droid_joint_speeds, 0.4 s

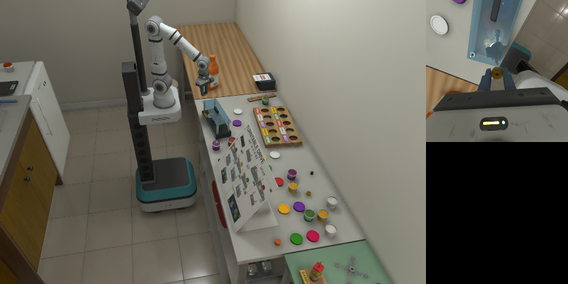R joints 26 -7 136 0 51 -148, 330 -134 197, 1 -1 -100, -85 -53 -1, 24. Torso joints 606. Base. Camera 24 -1991 1462, 14 73 -67, 98 -18 1

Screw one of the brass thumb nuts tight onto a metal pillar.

[0.01, 0.13, 0.10, 0.00, -0.24, -0.01, 0.81, 0.000, 0.000, 0.000, 0.000]
